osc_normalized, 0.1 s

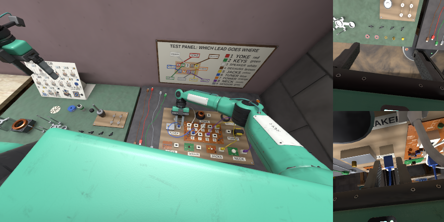R 472 -2 56, -69 -7 -72, 10 -100 0, 30. L 378 582 467, 0 0 -100, 0 -100 0, 110. Base. Camera 123 17 765, 52 11 -85, 20 -98 0

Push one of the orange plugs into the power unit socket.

[0.048, 0.004, 0.077, 0.000, 0.000, 0.000, 0.46, 0.000, 0.000, 0.000, 0.000, 0.000, 0.000, -1.00, 0.000, 0.000, 0.000]
